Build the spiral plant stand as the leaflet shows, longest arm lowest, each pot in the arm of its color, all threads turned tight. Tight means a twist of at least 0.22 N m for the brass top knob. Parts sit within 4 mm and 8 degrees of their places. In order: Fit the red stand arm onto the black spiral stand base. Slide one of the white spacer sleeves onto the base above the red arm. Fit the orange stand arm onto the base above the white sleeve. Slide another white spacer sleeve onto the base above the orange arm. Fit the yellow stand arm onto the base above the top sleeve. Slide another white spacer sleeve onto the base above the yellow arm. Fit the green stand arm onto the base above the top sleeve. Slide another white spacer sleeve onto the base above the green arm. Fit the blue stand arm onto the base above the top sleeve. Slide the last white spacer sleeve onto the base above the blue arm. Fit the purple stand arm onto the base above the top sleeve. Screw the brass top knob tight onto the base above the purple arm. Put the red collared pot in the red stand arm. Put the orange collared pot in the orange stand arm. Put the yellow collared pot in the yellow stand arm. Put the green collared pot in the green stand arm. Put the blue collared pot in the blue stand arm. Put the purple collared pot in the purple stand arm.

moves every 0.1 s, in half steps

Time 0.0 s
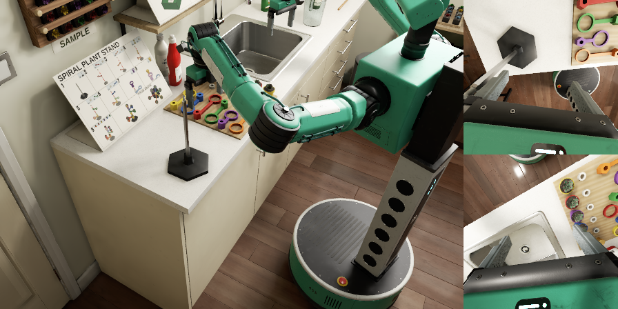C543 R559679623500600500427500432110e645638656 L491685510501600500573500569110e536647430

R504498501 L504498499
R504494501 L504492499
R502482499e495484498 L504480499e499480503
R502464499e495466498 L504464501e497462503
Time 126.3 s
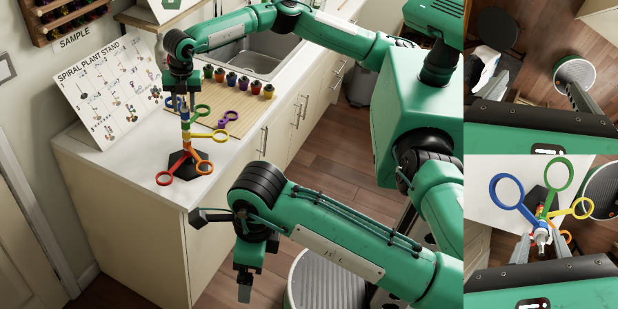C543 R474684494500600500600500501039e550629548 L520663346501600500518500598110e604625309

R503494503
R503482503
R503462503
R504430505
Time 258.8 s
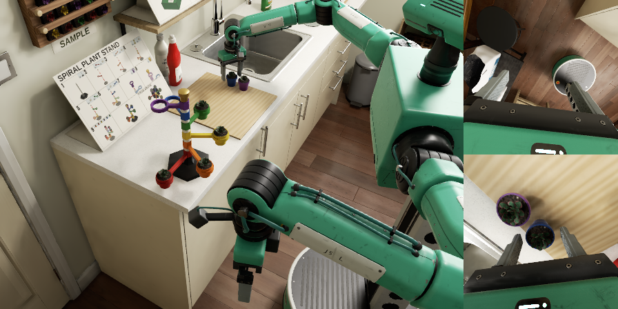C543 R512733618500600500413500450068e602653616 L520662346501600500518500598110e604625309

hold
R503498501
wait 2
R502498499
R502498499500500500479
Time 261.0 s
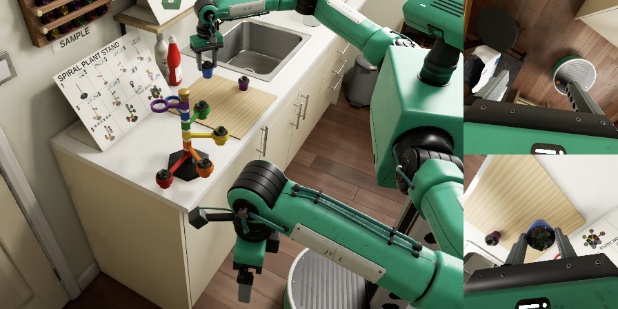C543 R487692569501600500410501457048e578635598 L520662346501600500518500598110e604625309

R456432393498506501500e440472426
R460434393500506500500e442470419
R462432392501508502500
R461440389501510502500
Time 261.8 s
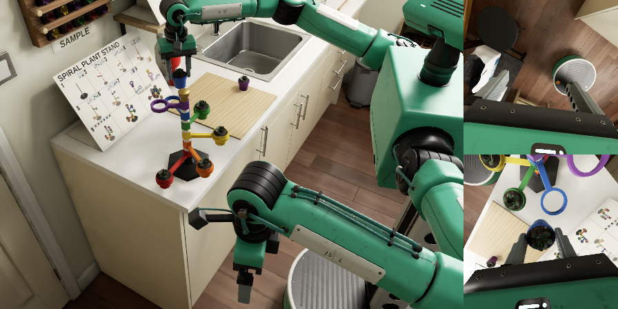C543 R467674522501600500405501469048e555627560 L520663346501600500518500598110e604625309

R477516440501508502500
R490510472
hold
R503498503
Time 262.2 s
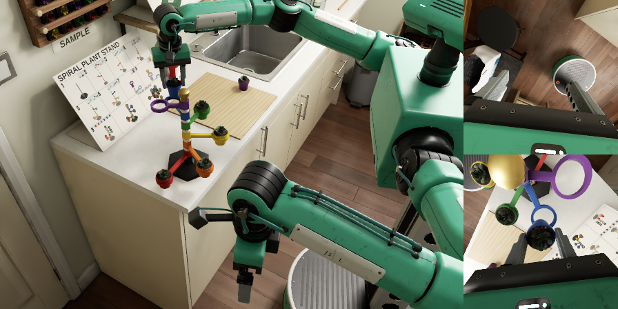C543 R464677516500600500404500472048e551629551 L520662346501600500518500598110e604625309

hold
hold
R500504487
R496510478
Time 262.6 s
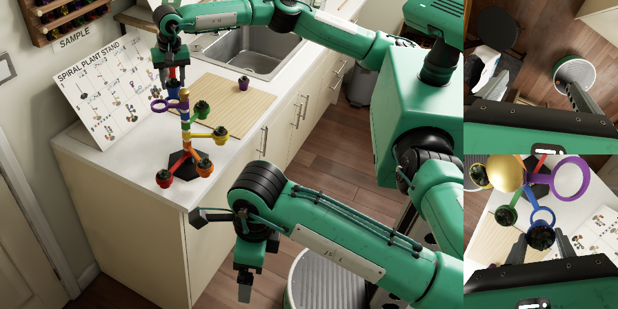C543 R464677514500600500404500472048e551629550 L520662346501600500518500598110e604625309

R497518480
R499526490
R501534497
R503538501
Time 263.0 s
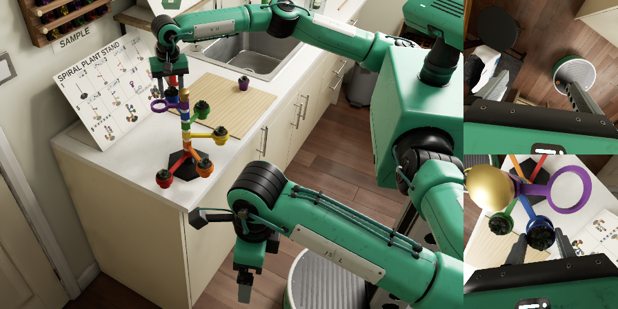C543 R463683512500600500404500472048e549632548 L520663346501600500518500598110e604625309

R505532502
R505522502
R504510501
hold
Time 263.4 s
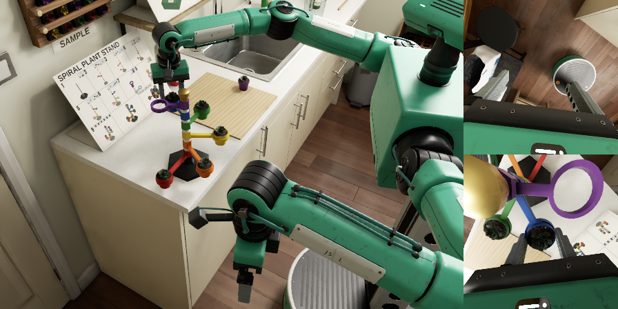C543 R463688512500600500404500472048e549635549 L520662346501600500518500598110e604625309

hold
R503500501500500500512
hold
hold
hold
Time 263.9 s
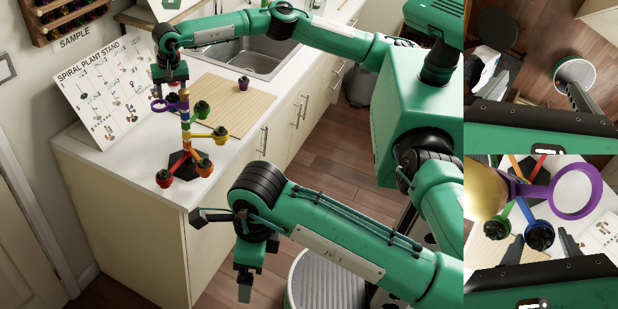C543 R463688512500600500404500472060e549635549 L520663346501600500518500598110e604625309

R503488503
R505472502
R506450506
R510430516
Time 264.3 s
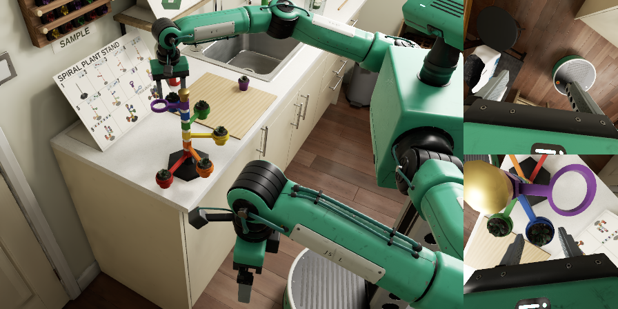C543 R463683512500600500404500472060e549632549 L520662346501600500518500598110e604625309

R520432533e511462513
R533456556502500499500
R543494580504500501500
R550530599504502501500
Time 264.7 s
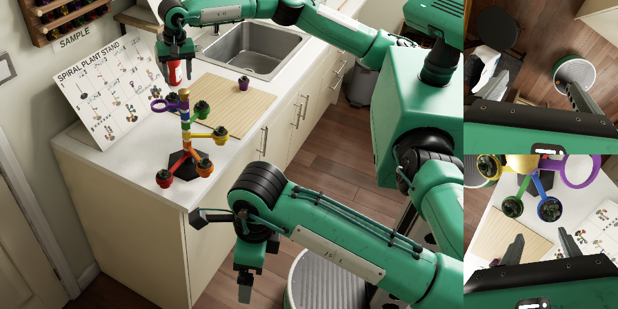C543 R469674522500600502404500472060e555626559 L520663346501600500518500598110e604625309

R555552608504502501507
R557560607505500502500
R563558605507500502500
R568552603509502501500e558510586
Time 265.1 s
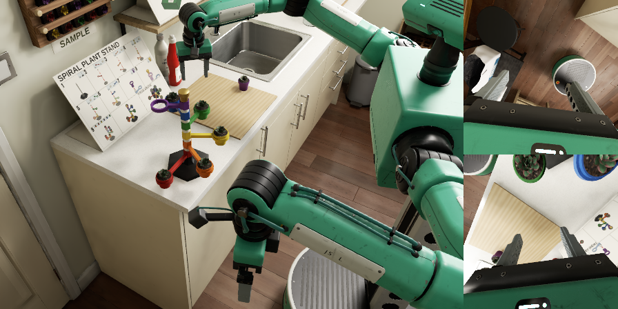C543 R480686545498600506404500473067e566629582 L520662346501600500518500598110e604625309

R571548604510502503500e565508583
R573544606510502503500e568512580
R573544606507500502500e571518575
R571548604507500502500e571522568
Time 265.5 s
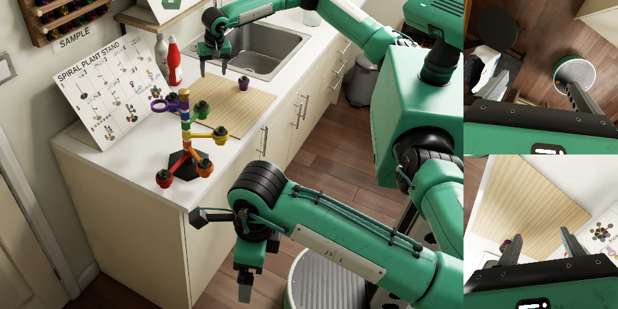C543 R496697567496599513404500473067e582631600 L520662346501600500518500598110e604625309

R568554603e571528562
R566556604504502501500e571528556
R566556604506502500500
R566556604506500500500
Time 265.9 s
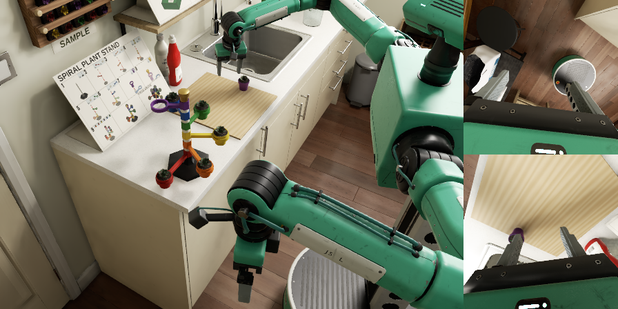C543 R510709589496598517403500474067e598637612 L520662346501600500518500598110e604625309

R562554599504500501500
R559552594
R548542576503500501500
R534530554503500501500
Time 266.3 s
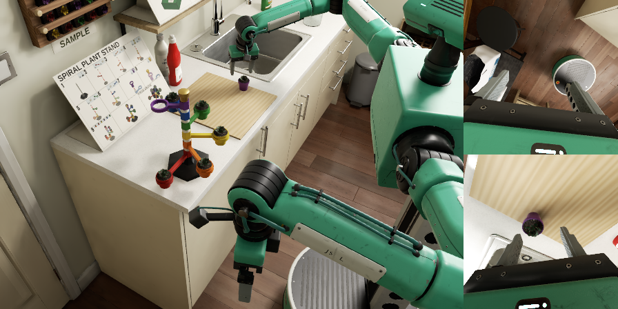C543 R522720608495598519403500474067e613644620 L520662346501600500518500598110e604625309

R519514529
R508504510
hold
hold
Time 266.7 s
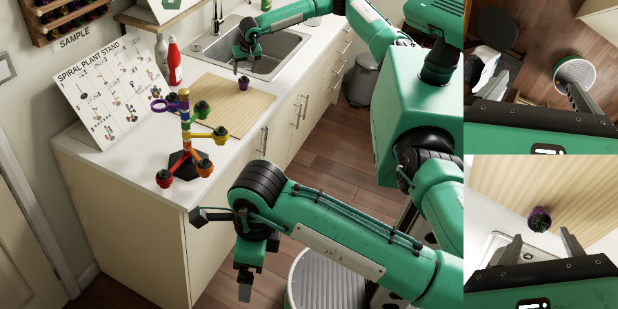C543 R524722611495598520403500474067e615645621 L520662346501600500518500598110e604625309

hold
R503508501e495496498
R503520501e490500497
R502534499e486506496
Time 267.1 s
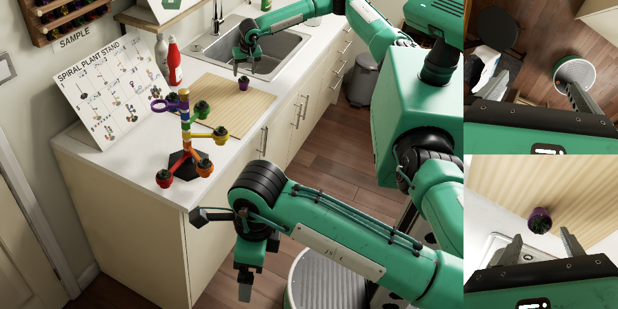C543 R524724612495598520403500474067e615645621 L520662346501600500518500598110e604625309

R502544499
R502540499
R502526499
hold
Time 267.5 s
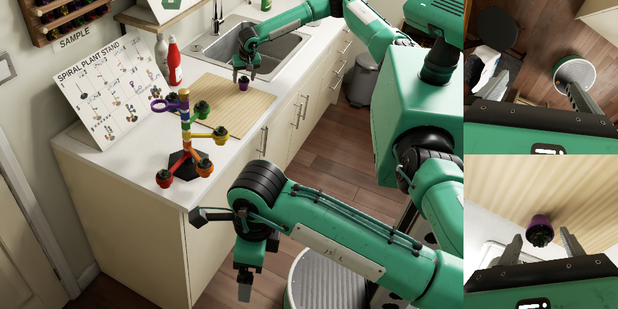C543 R524732611495598520403501474067e613647620 L520662346501600500518500598110e604625309

hold
hold
R503498501500500500479
hold
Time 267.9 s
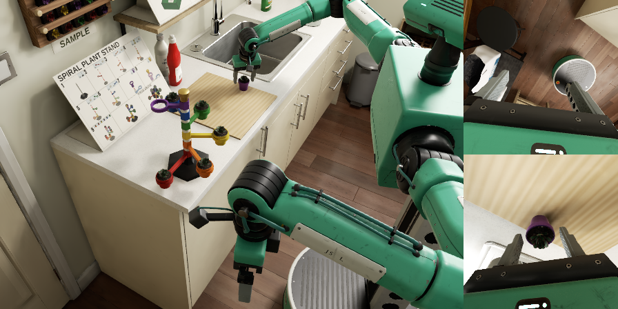C543 R524732611495598520403500474055e613647620 L520662346501600500518500598110e604625309

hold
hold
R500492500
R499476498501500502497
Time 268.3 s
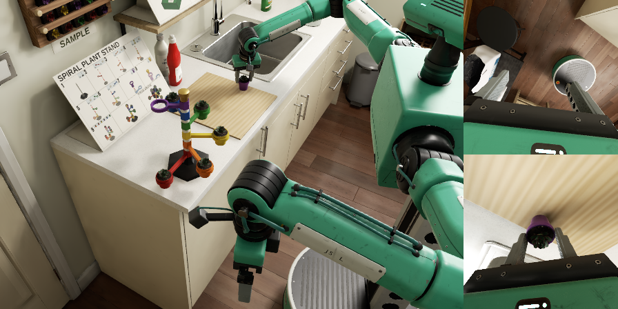C543 R524731612495598520403500474049e613647620 L520662346501600500518500598110e604625309

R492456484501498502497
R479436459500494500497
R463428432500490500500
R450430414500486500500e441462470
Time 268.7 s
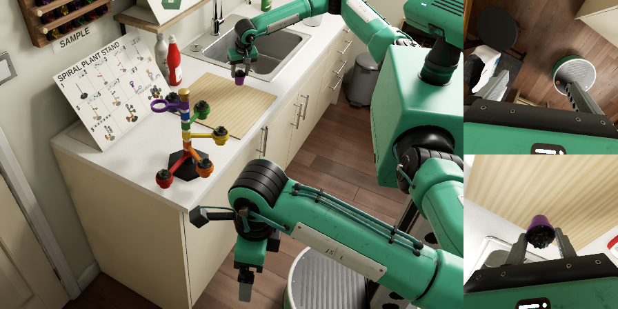C543 R519720604493598520404500470049e610643619 L520662346501600500518500598110e604625309

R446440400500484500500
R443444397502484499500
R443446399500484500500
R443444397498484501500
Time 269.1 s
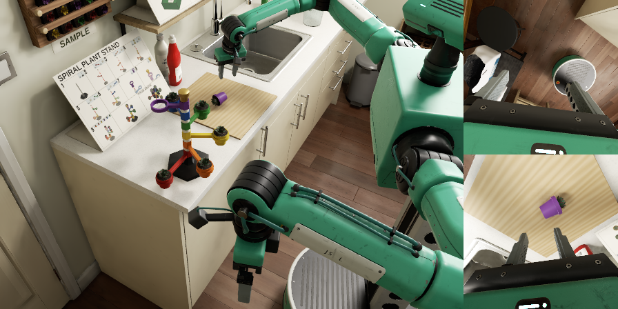C543 R507708583492598519409500459046e595636610 L520662346501600500518500598110e604625309

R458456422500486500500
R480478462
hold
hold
